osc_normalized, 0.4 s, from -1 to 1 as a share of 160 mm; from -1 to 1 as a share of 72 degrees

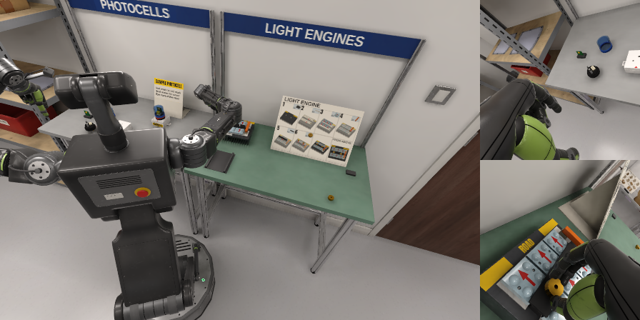R 547 -428 81, -2 -10 -99, -27 -96 10, 16, tips 10 31 124, 24 63 126, 7 62 125, -10 41 57, -21 41 53. L 380 332 333, -1 0 -100, -95 -32 1, 36, tips 15 -12 124, 15 -82 125, 6 -43 74, -10 -40 66, -22 -39 59. Base. Camera -562 -219 870, 68 -20 -70, -23 -97 5

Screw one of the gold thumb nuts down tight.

[-0.001, -0.005, -0.001, -0.005, 0.001, -0.273, 0.96, 0.016, 0.000, 0.000, -0.002, 0.001, 0.004, 0.000, 0.000, 0.000, -0.006, 0.004, -0.002, -0.001, 0.001, -0.008, -0.001, 0.002, 0.000, 0.000, 0.000, 0.000, 0.25, 0.000, 0.000, 0.000, 0.000, 0.000, 0.000, 0.000, 0.000, 0.000, 0.000, 0.000, 0.000, 0.000, 0.000, 0.000, 0.000, 0.000, 0.001]
